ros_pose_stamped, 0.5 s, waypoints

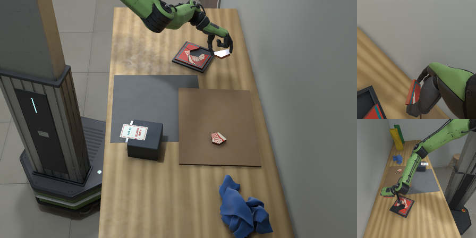R 261 -674 88, -29 -30 -91, 19 -95 25, 42, tips 15 8 124, 15 86 125, 6 44 68, -10 41 61. Base. Camera -1097 -748 1231, 63 11 -77, 24 -97 6
pose: {position: {x: 0.2610, y: -0.6744, z: 0.0880}, orientation: {x: 0.974, y: 0.073, z: -0.161, w: 0.143}}
gripper: {position: 0.0419}
thumb: {thumb_x: 0.0150, thumb_y: 0.0077, thumb_z: 0.1240}
index: {index_x: 0.0150, index_y: 0.0857, index_z: 0.1251}
middle: {middle_x: 0.0065, middle_y: 0.0436, middle_z: 0.0684}
ring: {ring_x: -0.0100, ring_y: 0.0412, ring_z: 0.0607}
base: {forward: 0.0000, left: 0.0000, turn_left: 0.000}

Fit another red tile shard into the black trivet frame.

pose: {position: {x: 0.3060, y: -0.6189, z: 0.0758}, orientation: {x: 0.980, y: -0.084, z: -0.174, w: 0.041}}
gripper: {position: 0.0275}
thumb: {thumb_x: 0.0147, thumb_y: 0.0126, thumb_z: 0.1240}
index: {index_x: 0.0157, index_y: 0.0813, index_z: 0.1252}
middle: {middle_x: 0.0064, middle_y: 0.0436, middle_z: 0.0683}
ring: {ring_x: -0.0099, ring_y: 0.0412, ring_z: 0.0609}
